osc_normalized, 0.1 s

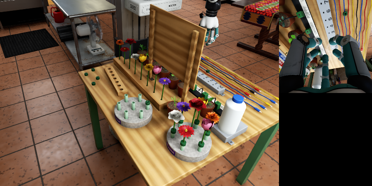R 468 164 1069, 0 0 -100, 94 33 0, 40, tips 0 -28 146, 27 -9 147, 17 23 147, -16 22 146, -26 -9 147. Base. Camera 1276 -750 1578, -68 40 -61, 50 87 1

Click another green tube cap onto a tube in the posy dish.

[-0.024, 0.086, -0.122, 0.000, 0.000, 0.000, 0.50, 0.000, 0.000, 0.000, 0.000, 0.000, 0.000, 0.000, 0.000, 0.000, 0.000, 0.000, 0.000, 0.000, 0.000, 0.000, 0.000, 0.000, 0.000]
